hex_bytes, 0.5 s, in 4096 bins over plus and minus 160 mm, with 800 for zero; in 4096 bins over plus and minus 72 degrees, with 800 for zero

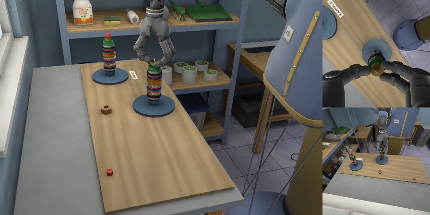R -16 472 1115, -1 100 0, 90 0 -43, 20, tips 0 -23 158, 15 20 160, -15 19 160. Base. Camera 668, 1 51 86, 100 -2 0

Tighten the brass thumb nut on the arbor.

81A8008007FD803DD2F77800800800800800800800800800800800800
